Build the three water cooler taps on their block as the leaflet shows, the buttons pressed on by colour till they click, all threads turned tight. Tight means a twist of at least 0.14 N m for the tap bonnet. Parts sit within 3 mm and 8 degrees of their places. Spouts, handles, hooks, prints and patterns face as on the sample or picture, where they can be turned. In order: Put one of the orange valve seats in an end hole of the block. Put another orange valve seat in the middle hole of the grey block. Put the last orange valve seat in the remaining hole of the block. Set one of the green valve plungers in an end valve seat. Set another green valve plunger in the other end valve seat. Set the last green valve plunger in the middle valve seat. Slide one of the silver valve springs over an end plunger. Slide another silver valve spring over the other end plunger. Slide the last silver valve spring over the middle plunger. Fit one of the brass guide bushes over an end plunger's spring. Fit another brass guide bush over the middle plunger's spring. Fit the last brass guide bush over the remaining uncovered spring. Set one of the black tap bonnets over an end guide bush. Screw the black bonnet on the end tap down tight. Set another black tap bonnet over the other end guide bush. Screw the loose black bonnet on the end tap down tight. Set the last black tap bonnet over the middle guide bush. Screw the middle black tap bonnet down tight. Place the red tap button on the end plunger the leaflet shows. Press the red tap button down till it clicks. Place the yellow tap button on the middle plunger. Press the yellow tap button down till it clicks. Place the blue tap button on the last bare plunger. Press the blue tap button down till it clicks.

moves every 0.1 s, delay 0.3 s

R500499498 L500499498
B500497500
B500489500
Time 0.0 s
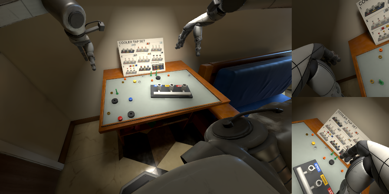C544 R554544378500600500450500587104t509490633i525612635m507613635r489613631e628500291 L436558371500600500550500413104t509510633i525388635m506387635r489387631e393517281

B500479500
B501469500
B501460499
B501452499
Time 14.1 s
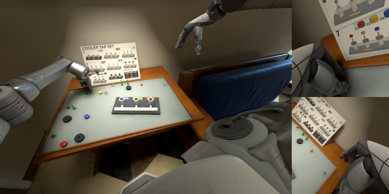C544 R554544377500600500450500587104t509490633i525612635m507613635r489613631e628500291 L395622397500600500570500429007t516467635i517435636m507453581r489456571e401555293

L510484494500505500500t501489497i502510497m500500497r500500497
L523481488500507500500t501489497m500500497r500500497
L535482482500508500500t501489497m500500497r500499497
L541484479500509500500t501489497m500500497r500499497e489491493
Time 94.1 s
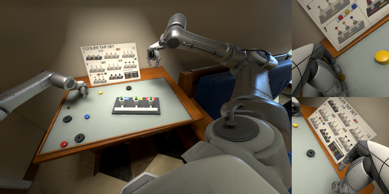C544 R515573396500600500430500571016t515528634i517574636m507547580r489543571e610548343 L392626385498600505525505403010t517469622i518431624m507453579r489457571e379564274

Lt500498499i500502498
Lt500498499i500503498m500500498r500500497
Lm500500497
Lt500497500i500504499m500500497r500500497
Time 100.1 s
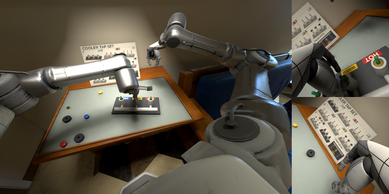C544 R514572396500600500430500571016t515528634i517574636m507547580r489543571e610548343 L488603355500600505509505401015t516471622i518428623m507453580r489457571e408545296

L448501497500498500500e463505474
L449502497500498500500e467503474
L448504497500498500500
L449505497500498500500
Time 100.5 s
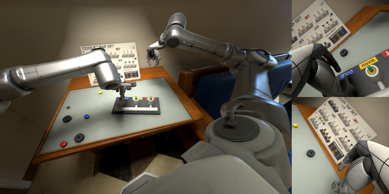C544 R514572396500600500430500571016t515528634i517574636m507547580r489543571e610548343 L469599354499600505512505401015t516471622i518427623m507453580r489457571e393544287

L448505497500498500500
L448506498500498500500
L449507497500498500500
L449508497500498501500
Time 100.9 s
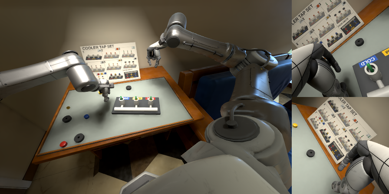C544 R514572396500600500430500571016t515528634i517574636m507547580r489543571e610548343 L446601353500600505515505401015t516471622i518427623m507453580r489457571e379545274

L449509497500498501500
L449509497500498500500
L448510497500498500500
L449511497500497500500
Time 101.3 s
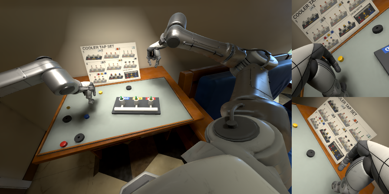C544 R515572396500600500430500571016t515528634i517574636m507547580r489543571e610548343 L424605352499600505518505402015t516471622i518427623m507453580r489457571e368547261

L450512498
L451514498501498500500
L454517497501498500500
L459519497501498500500
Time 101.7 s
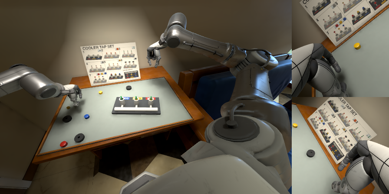C544 R515572396500600500430500571016t515528634i517574636m507547580r489543571e611548343 L401609352499600505521505402015t516471622i518427623m507453580r489457571e362549250

L472518498500498500500
L487516499
L497509499501499501500
L500502499
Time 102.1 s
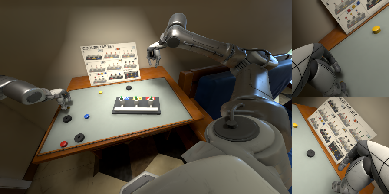C544 R515572396500600500430500571016t515528634i517574636m507547580r489543571e611548343 L381617351499600505523505403015t516471622i518427623m507453580r489457571e359553242

hold
hold
L500505499
L500510499
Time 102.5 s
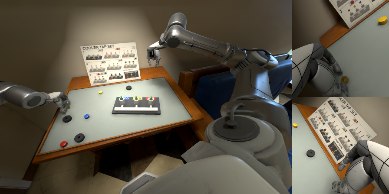C544 R515572396500600500430500571016t515528634i517574636m507547580r489543571e611548343 L378622351498600505525506403015t516471622i518427623m507453580r489457571e359556241

L500510499
L500507499
hold
hold
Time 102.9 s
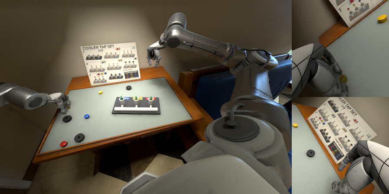C544 R515572396500600500430500571016t515528634i517574636m507547580r489543571e610548343 L378624351498600505525506403015t516471622i518427623m507453580r489457571e359557242

L500501499t500499500i500501500
Lt501496500i501504500
hold
Li501504501
Lt500496501i500504501
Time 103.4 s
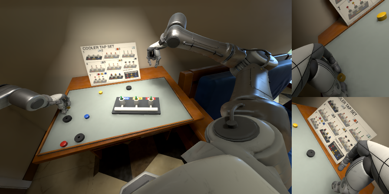C544 R515572396500600500430500571016t515528634i517574636m507547580r489543571e610548343 L377626351498600505525506403015t516471622i518428623m507453580r489457571e359558242

Li500505500
Lt500496501i500505500
Lt501495500i501506499
Lt500499500i500502499
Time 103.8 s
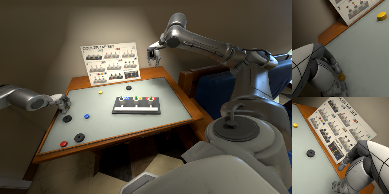C544 R515572396500600500430500571016t515528634i517574636m507547580r489543571e610548343 L377626351498600506525506403010t517468622i519432624m507453580r489457571e359558242

Lt500497499i500503498m500500498r500500498
Lm500500496r500500497
Li500503499r500500497
L500499499m500500497r500499497
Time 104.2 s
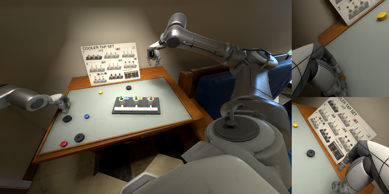C544 R515572396500600500430500571016t515528634i517574636m507547580r489543571e610548343 L377625351498600506525506403007t517467622i519435624m507453580r489457571e359558242

L500498499
hold
hold
L505490499
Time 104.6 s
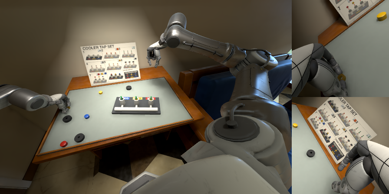C544 R515572396500600500430500571016t515528634i517574636m507547580r489543571e610548343 L377626351498600505525506403007t517467622i518435624m507453576r489456568e359558242

L511481499
L525478500
L538479500
L545479501
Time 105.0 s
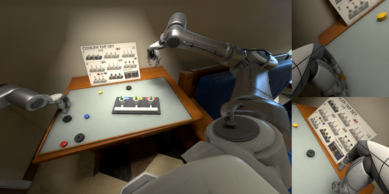C544 R515572396500600500430500571016t515528634i517574636m507547580r489543571e611548343 L378624351498600505525506403007t517467622i518435624m507453575r489456566e359557242

L547481502
L548482502
L548482501
L548483500
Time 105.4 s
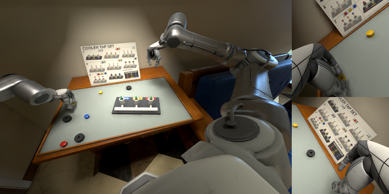C544 R515572396500600500430500571016t515528634i517574636m507547580r489543571e610548343 L393615351498600506525506403007t517467622i518435624m507453575r489456566e361552247

L549484501
L549485501
L548485501
L548485501
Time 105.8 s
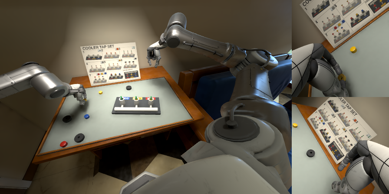C544 R515572396500600500430500571016t515528634i517574636m507547580r489543571e610548343 L414608353498600506525506403007t517467622i518435624m507453575r489456566e366549257

L548486501
L549487501
L549488501
L547490501
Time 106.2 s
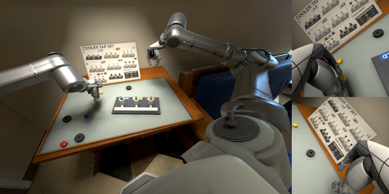C544 R515572396500600500430500571016t515528634i517574636m507547580r489543571e610548343 L435601354498600506525506403007t517467622i518435624m507453575r489456566e375545270

L542493500
L531499500
L518504499
L507504499
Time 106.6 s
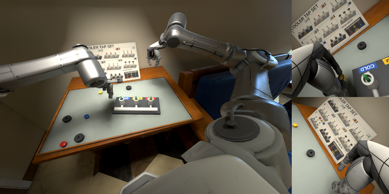C544 R515572396500600500430500571016t515528634i517574636m507547580r489543571e610548343 L456597355498600505525506403007t517467622i518435624m507453575r489456566e388542283

hold
hold
hold
L500505498
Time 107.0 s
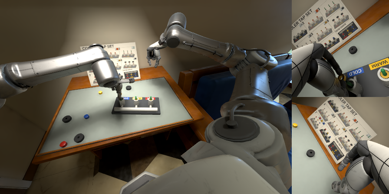C544 R514572396500600500430500571016t515528634i517574636m507547580r489543571e610548343 L466597355498600505525506403007t517467622i518435624m507453575r489456566e395541288

L500511498
L499511498
L499509498e499511500
L500510499
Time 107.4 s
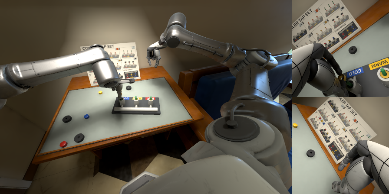C544 R514572396500600500430500571016t515528634i517574636m507547580r489543571e610548343 L466598355498600505525506403007t517467622i518435624m507453575r489456566e395542289

L500512499m500500499
L499510499t500499500i500501500
L500507499t500501500i500499500m500500501
L500503498m500500501
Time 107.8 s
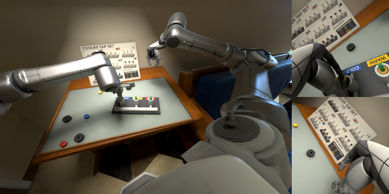C544 R514572396500600500430500571016t515528634i517574636m507547580r489543571e610548343 L466603355498600505525506403007t517467622i518435624m507453575r489456566e395546289

Lt500501500i500499500
L499499499t500501500i500499500
Lt499503500i499497500
Lt499505500i499493500m500500502r500501502
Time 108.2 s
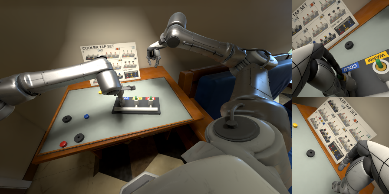C544 R514572396500600500430500571016t515528634i517574636m507547580r489543571e610548343 L466607355498600505525506403008t517468622i518434624m507453575r489456566e395548289

Lt499503500r500501504
Lt500501500m499500504
Lr500500503
R498500498t500498500i500501500 L500498498
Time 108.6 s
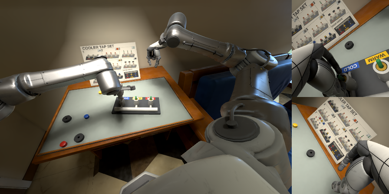C544 R514572396500600500430500571016t515528634i517574636m507547580r489543571e610548343 L466607356498600505525506403013t516471622i518431624m507453576r489456567e395548289

R492505500t499495500i499505500 L499489498m500500501
R484513501t499492500i500508500 L496479496499500500500i500501499
R473522503t498490500i499510500 L484474488
R466528503i500507500 L471474479
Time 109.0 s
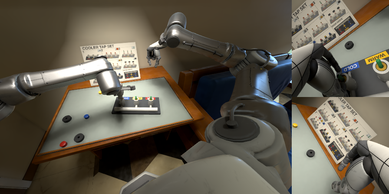C544 R514572396500600500430500571016t515528634i517574636m507547580r489543571e610548343 L466607355498600505525506403016t516472622i517427624m506453580r489457571e395548289

R461531503 L463476474
R461532503 L461478471499500499500
R462533503 L460479470
R462534504 L460480471498500500500e468493462
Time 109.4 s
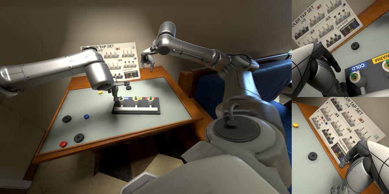C544 R503582397500600499430501571031t513518634i516584636m507547581r489543571e601556349 L459597351498600505525505403015t516472622i518427623m507453580r489456571e388541283

R462534504 L460481471
R463535504 L459482470
R466535503 L459482470498500500500
R471533502 L459482470
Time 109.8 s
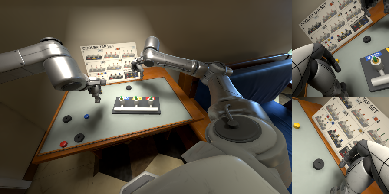C544 R487597399500600499430501571033t513517634i516585636m507547581r489543571e587567355 L443588339499600504525504403015t516472622i518427623m507453580r489456571e374536268

R481527501 L460483470
R491520500 L460483470499500499500
R498511499 L460484470
L460485471498499500500
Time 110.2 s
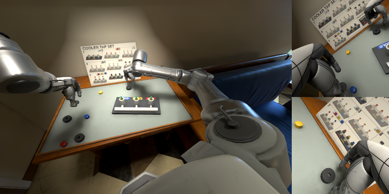C544 R472612401501600499430501571033t513517634i516585636m507547581r489543571e574578357 L425581326499600503525503403015t516472622i518427623m507453580r489456571e363532247

L461487472
R500499500 L464490474499500500500
L472496480
L481500486499500500500
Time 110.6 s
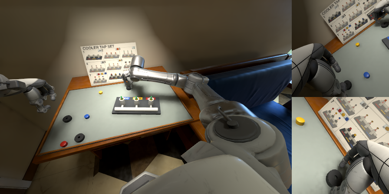C544 R470618402500600500430500571033t513517634i516585636m507547581r489543571e572582357 L408574313500600501525501403015t516472622i518427623m507453580r489456571e357530222

L492501493
L499500498
hold
hold
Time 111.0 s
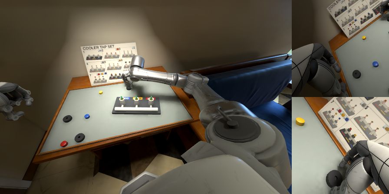C544 R470618402500600500430500571033t513517634i516585636m507547581r489543571e572582357 L395572304500600500525500403015t516472622i518427623m507453580r489456571e356529206

hold
hold
L501499500
L502499500
hold
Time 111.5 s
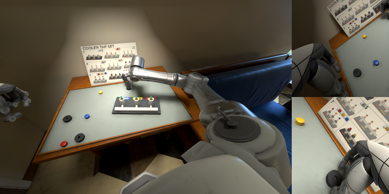C544 R470618402500600500430500571033t513517634i516585636m507547581r489543571e572582357 L394572304500600500525500403015t516472622i518427623m507453580r489456571e356529205

hold
hold
R501505499
R501510500t501503500i500498500
R501510500t501507500i500495500
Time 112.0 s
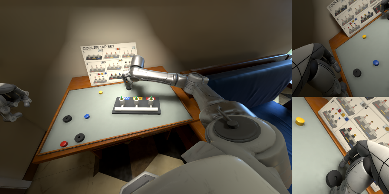C544 R470618402500600500430500571033t513517634i516585636m507547581r489543571e572582357 L395572304500600500525500403015t516472622i518427623m507453580r489456571e356529205

R501507500t501506500i500495500
R501503499t501505500i500495500
Rt501504500i500494500
Rt501504500i500494500
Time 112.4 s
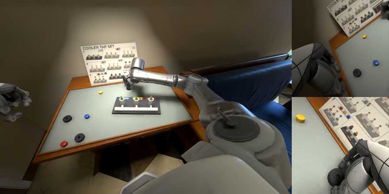C544 R470621402500600500430500571030t513519634i516583636m507547581r489543571e572583356 L395572304500600500525500403015t516472622i518427623m507453580r489456571e356529205

Rt500502499i500497499
Rt501509498i501491498m500500498r500500498
Rt501515496i502485496m500500496r500500497
Rt501518496i502484496r500500497
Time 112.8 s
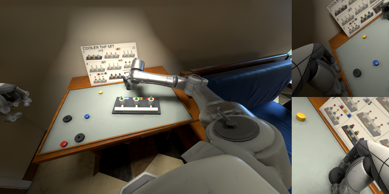C544 R470622402500600500430500571023t514523635i516578636m507547581r489543571e572584356 L395572304500600500525500403015t516472622i518427623m507453580r489456571e356529205

Rt501518496i502483496m500500497r500500497
R501499500t501517496m500500497r500500497
Rt501517496m500500497r500500497
Rt501517496m500500497r500500497
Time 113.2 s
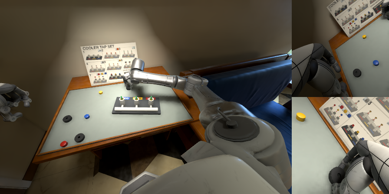C544 R470622402500600500430500571021t514525634i517577635m507547577r489543569e572584356 L395572304500600500525500403015t516472622i518427623m507453580r489456571e356529205

Rt501517496m500500497r500501497
Rt501517496m500500497r500501497
Rt501517496m500500497
R501493497500498500500t501517496m500500497r500501498
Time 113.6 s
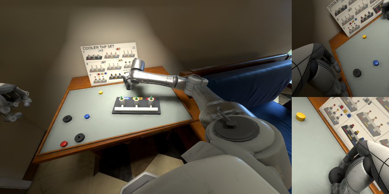C544 R470622402500600500430500571021t514525634i517577635m507547574r489543565e572584356 L395572304500600500525500403015t516472622i518427623m507453580r489456571e356529205

R501484493500495500500t501517496m500501497
R500475483500492500500t501517496r500501499
R498470468500489500500t501517496r500502499e507484503
R498468458500487500500t501517496e508482503
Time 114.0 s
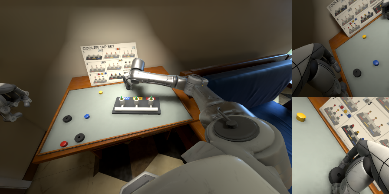C544 R470621402500600500429500571021t514525634i517577635m507547570r489544562e572583356 L395572304500600500525500403015t516472622i518427623m507453580r489456571e356529205

R498469454500486500500t501517496e506483503
R497472452499486500500t501517496
R497474450499487500500t501517496
R497475450499487500500t501517496
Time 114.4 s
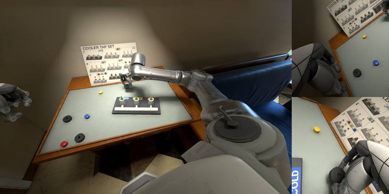C544 R469609390500600501419500559021t514525634i517577635m507548568r489547560e576577357 L395572304500600500525500403015t516472622i518427623m507453580r489456571e356529205

R498479450499486500500t501517496
R498487458499487500500t501517496
R499497472499490499500t501517496
R500503485499494499500t501517496
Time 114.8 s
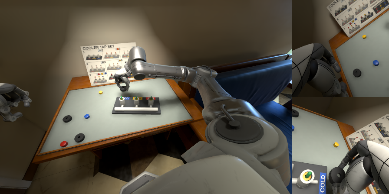C544 R468598369500600501409499542021t514525634i517577635m507548568r489547560e577571358 L395572304500600500525500403015t516472622i518427623m507453580r489456571e356529205

R500503494499497500500t501517496
Rt501517496
R501499499t501517496
Rt501517496
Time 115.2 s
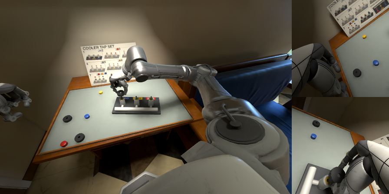C544 R467596356500600501404500528021t514525634i517577635m507548568r489547560e576570359 L395572304500600500525500403015t516472622i518427623m507453580r489456571e356529205

R501501499t501517496
R501503499t501517496
R501505499t501517496
R501506499t501517496
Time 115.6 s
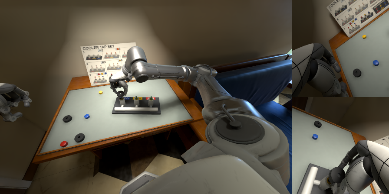C544 R467596356500600500404500527021t514525634i517577635m507548568r489547560e576570359 L395572304500600500525500403015t516472622i518427623m507453580r489456571e356529205

R501510499t501517496
R500516500t501517496
R500517500t501517496
R501512499t501517496
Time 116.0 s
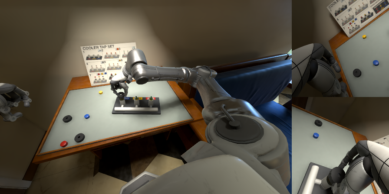C544 R467599355500600500404500527021t514525634i517577635m507548568r489547560e577572358 L395572304500600500525500403015t516472622i518427623m507453580r489456571e356529205

R501506499t501517496
Rt501517496
R501499499t501517496
Rt501517496
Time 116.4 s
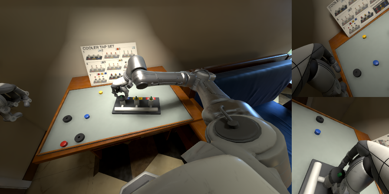C544 R467605355500600500404500527021t514525634i517577635m507548568r489547560e577576357 L395572304500600500525500403015t516472622i518427623m507453580r489456571e356529205

Rt501517496
R501499499500511500500t501517496
R501499499500532500500t501517496
R501500499500546500500t501517496
R500499499501550500500t501516496
R500499499501551499500t501508498i501491498e452501507
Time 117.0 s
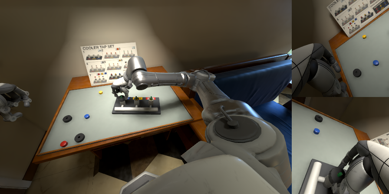C544 R467605356500600500406500533021t514525634i517577635m507548568r489547560e577577357 L395572304500600500525500403015t516472622i518427623m507453580r489456571e356529205

R500500498500551499500t500501500i500501500e453475512
R500499499501540499500t500499500e465466512
R501498499502519499500
R501499500501494500500i500501500e508479504
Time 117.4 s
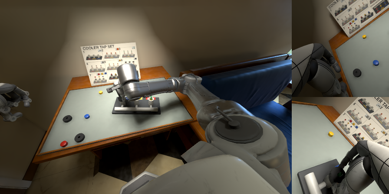C544 R467605356500600499451501587022t514525634i517577635m507548568r489547560e561582359 L395572304500600500525500403015t516472622i518427623m507453580r489456571e356529205

R501499501500470500500t500499500e534473503 L502499500
R502498501499455500500t499497500i500503500e548484498
R502499500499450500500i500502500
R501499500500449501500
